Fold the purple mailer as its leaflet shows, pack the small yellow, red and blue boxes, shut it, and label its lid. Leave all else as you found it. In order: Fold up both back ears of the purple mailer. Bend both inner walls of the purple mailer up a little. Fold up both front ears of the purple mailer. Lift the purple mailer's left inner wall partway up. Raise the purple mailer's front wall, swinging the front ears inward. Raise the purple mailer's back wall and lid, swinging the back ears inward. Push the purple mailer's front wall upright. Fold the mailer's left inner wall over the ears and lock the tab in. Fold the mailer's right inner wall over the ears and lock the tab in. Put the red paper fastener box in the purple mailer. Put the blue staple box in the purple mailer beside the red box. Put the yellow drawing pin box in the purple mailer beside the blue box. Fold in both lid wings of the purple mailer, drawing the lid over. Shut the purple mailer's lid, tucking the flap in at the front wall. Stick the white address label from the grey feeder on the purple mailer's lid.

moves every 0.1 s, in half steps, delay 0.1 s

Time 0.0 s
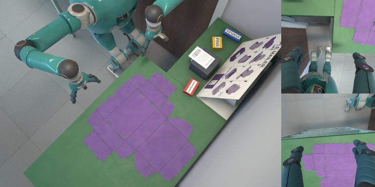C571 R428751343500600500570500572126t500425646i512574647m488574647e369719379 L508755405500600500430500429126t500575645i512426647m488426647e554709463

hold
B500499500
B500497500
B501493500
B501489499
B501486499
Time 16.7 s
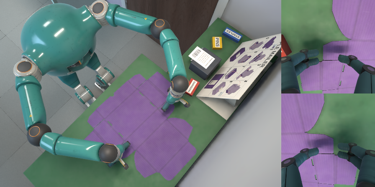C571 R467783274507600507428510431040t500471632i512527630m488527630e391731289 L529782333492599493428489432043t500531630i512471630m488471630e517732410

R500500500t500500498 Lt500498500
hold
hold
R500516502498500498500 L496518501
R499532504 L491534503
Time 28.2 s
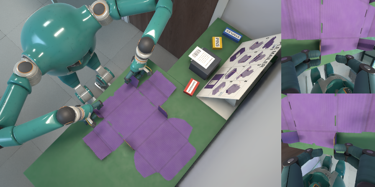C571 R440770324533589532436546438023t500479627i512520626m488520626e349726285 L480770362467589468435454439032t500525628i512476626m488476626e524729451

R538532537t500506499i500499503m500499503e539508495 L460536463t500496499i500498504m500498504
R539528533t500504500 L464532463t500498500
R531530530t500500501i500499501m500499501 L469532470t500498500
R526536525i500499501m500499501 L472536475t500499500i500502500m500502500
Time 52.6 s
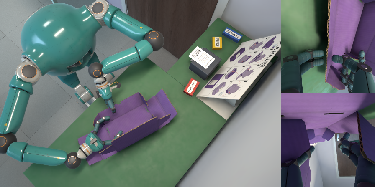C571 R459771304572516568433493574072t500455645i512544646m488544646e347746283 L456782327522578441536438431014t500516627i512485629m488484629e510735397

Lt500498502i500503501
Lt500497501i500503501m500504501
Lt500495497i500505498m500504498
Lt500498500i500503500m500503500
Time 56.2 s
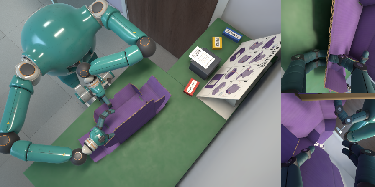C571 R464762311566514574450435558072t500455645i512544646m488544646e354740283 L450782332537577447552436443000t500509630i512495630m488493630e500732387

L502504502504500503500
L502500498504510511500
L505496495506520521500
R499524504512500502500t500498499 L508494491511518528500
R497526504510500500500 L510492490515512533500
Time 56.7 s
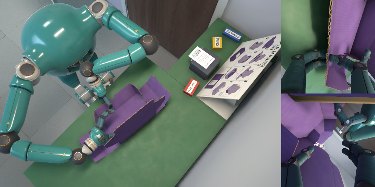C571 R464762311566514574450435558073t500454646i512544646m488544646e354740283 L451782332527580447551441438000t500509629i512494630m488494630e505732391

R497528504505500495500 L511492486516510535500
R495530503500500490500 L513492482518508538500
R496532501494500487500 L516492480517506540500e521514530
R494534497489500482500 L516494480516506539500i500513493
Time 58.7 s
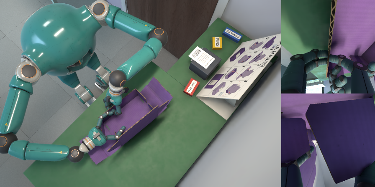C571 R463770310573517566435490575073t500455645i512545646m488544646e348745283 L455779326477590464562486423000t500508629i512494629m488493632e515741404

R506524491t500505500i500495500 L502508498
R508528489t500502500i500497500m500498500 L503510496
R509530485t500498500m500501501 L505510497t500483487i500512496m500516485
R509530481i500500501 L505510495
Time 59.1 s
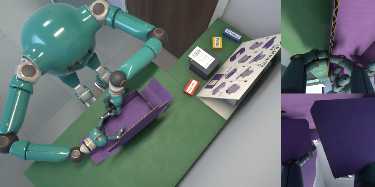C571 R464770309573516566435491575064t500460646i512542646m488541646e349746283 L455779325476590464562486423000t500508628i512494629m488494631e515741404

R510530479t500496499 L505510495
R509530481t500496500m500501500 L505510495
R507530483i500499500 L505510495
Rt500496500
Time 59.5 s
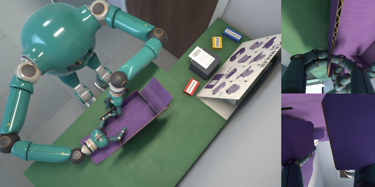C571 R466770308574516565435494575068t500459646i512545647m488542647e351747283 L456779324476590464563486423000t500509629i512494630m488494631e514741404

R502532486
hold
hold
R500530490515500505500
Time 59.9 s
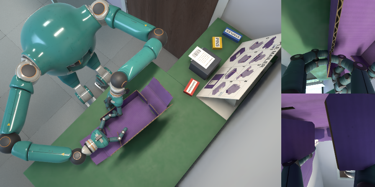C571 R466770307574516565435494575068t500458646i512545646m488542647e351747283 L456779324476590464563486423000t500509629i512493630m488494631e515741404

R497526493521500510500 L505510497
R494526497523500510500i500498500 L505510495
R492526499521500508500m500501500
R492528501 L505508495
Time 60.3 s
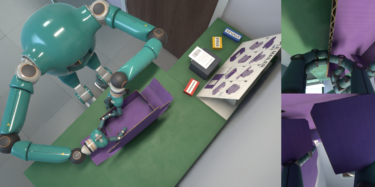C571 R465770308573516566435487575067t500458646i512543646m488542647e351746283 L456779324476590464562486423000t500508628i512494630m488493631e515741404

R494528501510500502500 L505508495i500511496m500517485
R496530499503500496500e500512500
R498532498499500492500t500497500
R498532498499500492500
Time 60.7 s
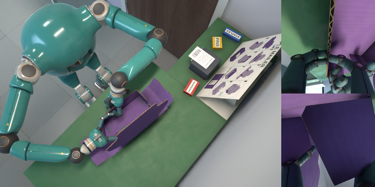C571 R464770309573516566435489575069t500457646i512543646m488543647e349746283 L456779324476590464562485423000t500508628i512493630m488493631e515741404

R500532498499500492500
hold
R502532500504500490500
hold
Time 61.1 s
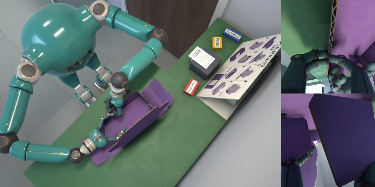C571 R464770308573518566435491575071t500456646i512545646m488543647e349745283 L456779324476590464562486423000t500508628i512493630m488493631e515741404

hold
R504532499506504491500
R507532497506506491500
R509532497504508489500 L503504496
R509532497504508489500 L503502496t500488491i500509497m500514489
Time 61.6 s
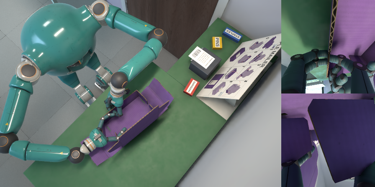C571 R465770308575518564436491577071t500456646i512545646m488543647e349745283 L456779324476590464562486423000t500508628i512493630m488493631e515741404

L504498499t500496497i500503499m500505496
R504532499506502491500 L506492501t500501500i500499500m500499500
L511486506t500502500i500498500m500498500
R502532500 L520476512t500500499i500499500m500499500
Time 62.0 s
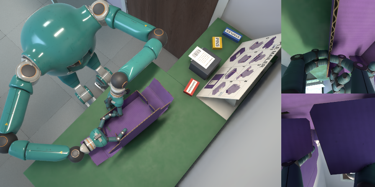C571 R466770307577518561439492579071t500456646i512545646m488543647e349745283 L457778324476590464562486423000t500510630i512493631m488492631e515741404

L535452520498502498500t500500499i500499500m500499500
L548432527497508495500t500503499i500497499m500497499
L561432523490522488500t500509500i500490498m500490498
L570446516483534481500t500503501i500495499m500495499
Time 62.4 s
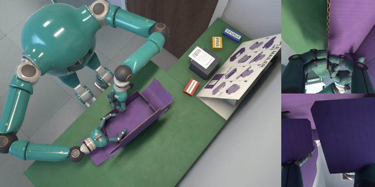C571 R466770307577518561439493579070t500456646i512544646m488543647e349745283 L465766329477590463558482421005t500512628i512490631m488490631e519735412

L570462508481540479500t500507501i500492500m500492500
L566474505482542477500t500503501i500497501m500497501
L564478503480542476500t500506500i500496500m500495500
L565478501480542476500t500503500i500498500m500497500
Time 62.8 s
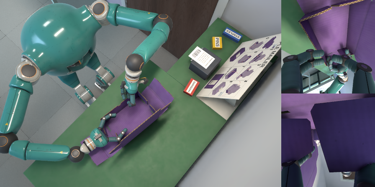C571 R466770307577518561439493579070t500456646i512544646m488543647e349745283 L478759332479588457532465412018t500518629i512482630m488483630e521734419

L565480501480542476500t500503500i500497500m500497500
L565480501478544476500t500503500i500497500m500497500
L564480503480544476500
L564480505480542476500t500503500i500497500m500497500
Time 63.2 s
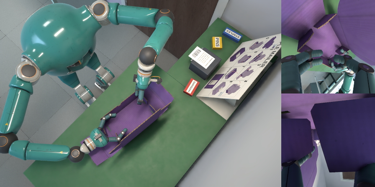C571 R466770307577518561439493579070t500456646i512544646m488543647e349745283 L493753333479583449491446416026t500522629i512479630m488479631e524736429

L562486507480542476500m500498500
L561492511480542476500t500502500i500497500m500498500
L558500516480542476500
L555508522478542474500t500502500i500498500m500498500
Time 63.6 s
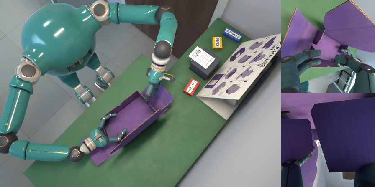C571 R466770307577518561439493579070t500456646i512544646m488543647e349745283 L506749335477579443457439433031t500525629i512476630m488476631e525738436

L554516528478544476500e504516545
L551520533480542476500t500502500i500499500
L538520527485532481500m500499500
L526518517490522488500
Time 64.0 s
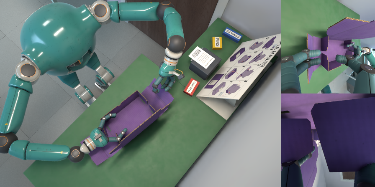C571 R466770307577518561439493579070t500456646i512544646m488543647e349744283 L517752342472574439429441461035t500526629i512475631m488475631e526742445

L515508507495512493500
hold
hold
hold
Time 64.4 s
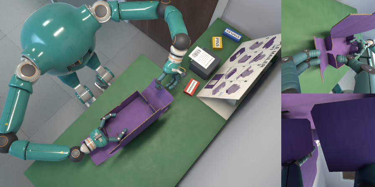C571 R466770307577518561439493579070t500456646i512544646m488543647e349744283 L519753344471573438424443468035t500527629i512474631m488474631e526743446

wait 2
L503504494
L503506494
L503504494
hold
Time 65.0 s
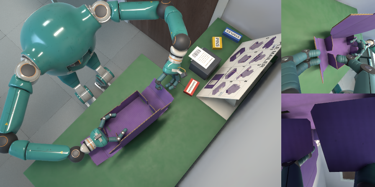C571 R466770307577518561439493579070t500456646i512544646m488543647e349744283 L519754343471573438424443468035t500527629i512474631m488474631e526743446

L503502496
hold
L521514506496502501500
L556536526487504502500
L573550535484506501500
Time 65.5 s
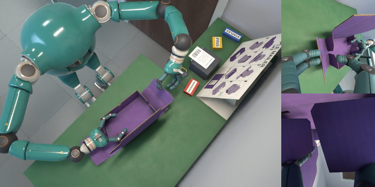C571 R466770307577518561439493579070t500456646i512544646m488543647e349744283 L525757346469570436424441472035t500527629i512474631m488474631e526746450

L558552530484506501500
L532552516485506504500
L514556502487506504500
L503558494487506504500t500501501i500499500m500499500
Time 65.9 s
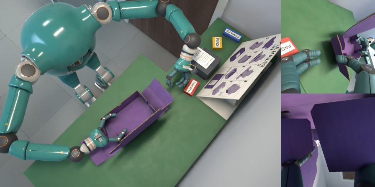C571 R466770307577518561439493579070t500456646i512544646m488543647e349744283 L533768350465562430424437483036t500527629i512474631m488474631e524753457

L496550489489504502500
L483528481494502501500t500503500i500497500m500497500
L464498463497502504500i500497500
L449480453497504506500t500504500i500495500m500496500
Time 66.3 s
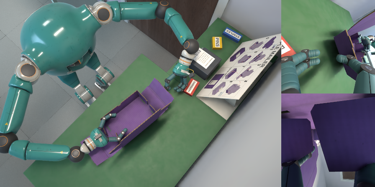C571 R466770307577518561439493579070t500456646i512544646m488543647e349744283 L528774346462556427425434489040t500529629i512472631m488472631e524759456

L448478450497504504500
L451484455497502504500t500505502i500496502m500495502
L457484458497502506500i500497502e505496472
L458486460497504506500t500505503i500496504m500495504
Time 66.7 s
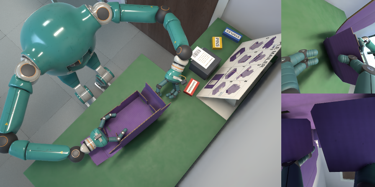C571 R466770307577518561439493579070t500456646i512544646m488543647e349744283 L518769338459554426427432492047t500533630i512468632m488468632e524759451

L458492460495504505500t500506504
L465496468t500505504
L483502483500502502500
Lt500502501
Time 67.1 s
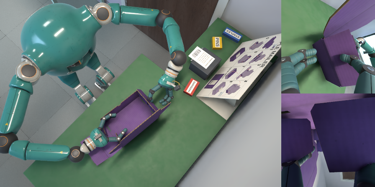C571 R466770307577518561439493579070t500456646i512544646m488543647e349745283 L510767331455551426429430495056t500538634i512465635m488464635e525760445

Lt500501499
Lt500500498
L492504486498500502500t500502501i500497504m500498504
L469506468495502503500t500501502
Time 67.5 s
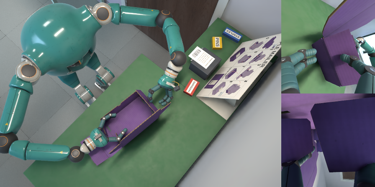C571 R466770307577518561439493579070t500456646i512544646m488543647e349745283 L509767330455550426429429496057t500538634i512464636m488464636e524760444

L458510462499498496500t500500501i500498503
L468510472508486479500t500499500
L480512484514478468500t500497498i500501499m500501499
L488516488516476464500t500498499
